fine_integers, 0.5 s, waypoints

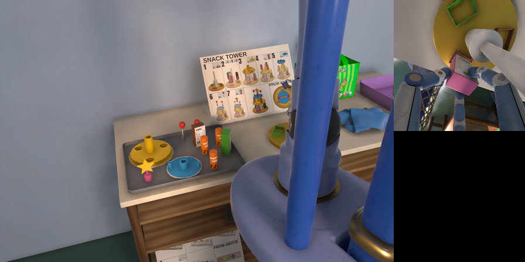R 335 -279 114, -1 0 -100, -38 -92 0, 32, tips 0 -24 146, 21 12 146, -20 12 146. Base. Camera -363 517 711, 76 -39 -52, -50 -86 -7
33547,-27882,11408,30799,-6166,-84,3191,0,-2380,14575,2141,1223,14631,-2035,1156,14613,0,0,0

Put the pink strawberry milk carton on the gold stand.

33514,-27826,9767,30796,-6182,-81,1731,0,-1573,14295,660,572,14027,-635,529,14011,18,6,0
